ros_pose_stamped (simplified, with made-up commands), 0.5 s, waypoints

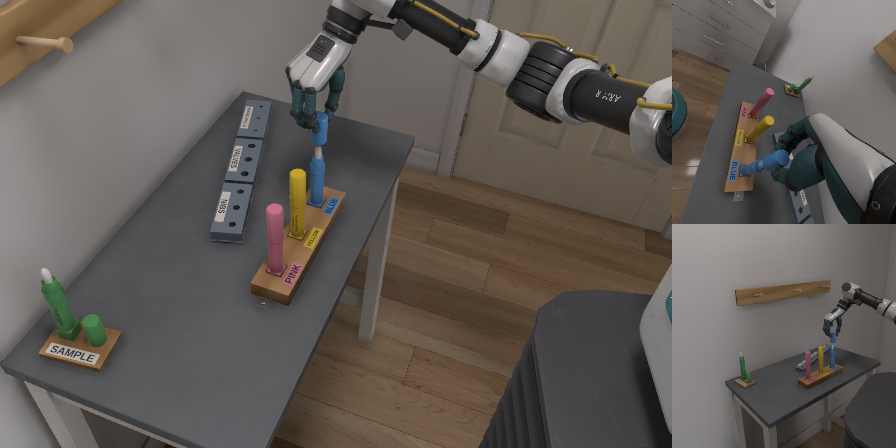R 457 -502 214, -1 -1 -100, 64 77 -1, 20, tips 15 26 125, 24 61 125, 6 61 126, -10 42 58, -21 41 52. Base. Camera 377 353 833, 3 -71 -71, -99 -10 5
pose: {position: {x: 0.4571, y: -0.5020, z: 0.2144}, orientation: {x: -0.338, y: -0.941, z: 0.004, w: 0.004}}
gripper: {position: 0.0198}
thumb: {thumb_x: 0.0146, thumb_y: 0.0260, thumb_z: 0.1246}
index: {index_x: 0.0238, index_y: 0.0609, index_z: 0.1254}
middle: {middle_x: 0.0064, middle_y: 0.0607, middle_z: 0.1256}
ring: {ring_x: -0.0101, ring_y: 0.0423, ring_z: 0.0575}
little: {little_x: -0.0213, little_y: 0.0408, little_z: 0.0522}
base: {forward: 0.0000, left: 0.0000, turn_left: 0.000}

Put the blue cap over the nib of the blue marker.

pose: {position: {x: 0.4568, y: -0.5019, z: 0.1890}, orientation: {x: -0.338, y: -0.941, z: 0.004, w: 0.005}}
gripper: {position: 0.0044}
thumb: {thumb_x: 0.0154, thumb_y: 0.0328, thumb_z: 0.1235}
index: {index_x: 0.0231, index_y: 0.0559, index_z: 0.1244}
middle: {middle_x: 0.0063, middle_y: 0.0584, middle_z: 0.1248}
ring: {ring_x: -0.0102, ring_y: 0.0424, ring_z: 0.0574}
little: {little_x: -0.0209, little_y: 0.0408, little_z: 0.0523}
base: {forward: -0.0001, left: -0.0002, turn_left: 0.000}
